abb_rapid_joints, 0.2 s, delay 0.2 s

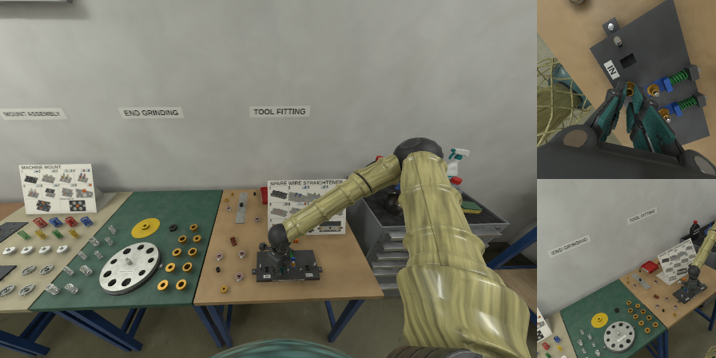R joints 104 45 44 132 -109 -57 58, 496 -180 941, 0 0 -100, 50 -86 0, 12. Torso joints 833. Base. Head -17 36. Camera 135 -26 1698, 78 -24 -58, -29 -96 0
MoveAbsJ [103.5,45.4,43.9,131.8,-108.6,-57.0,57.9], vmax, fine, tool0;
g_MoveTo 12.0;
Set_torso [833.3];
Set_base [0.0,0.0,0.0];
Set_head [-17.1,35.6];

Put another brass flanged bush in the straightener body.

MoveAbsJ [102.7,45.1,43.5,131.3,-109.6,-56.5,58.3], vmax, fine, tool0;
g_MoveTo 0.0;
Set_base [-0.2,0.0,0.0];
Set_head [-17.0,35.6];
